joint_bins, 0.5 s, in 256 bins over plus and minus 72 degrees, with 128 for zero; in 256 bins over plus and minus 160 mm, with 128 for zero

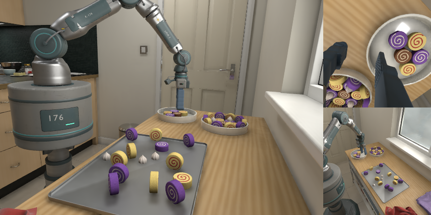R joints -68 50 91 0 39 13, 256 562 89, 0 0 -100, -82 58 0, 62. Torso joints 231. Base. Camera 1081 -136 335, -79 56 -23, 57 82 3

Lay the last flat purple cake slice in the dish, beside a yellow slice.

149 121 144 128 119 126 175 128 128 128 128
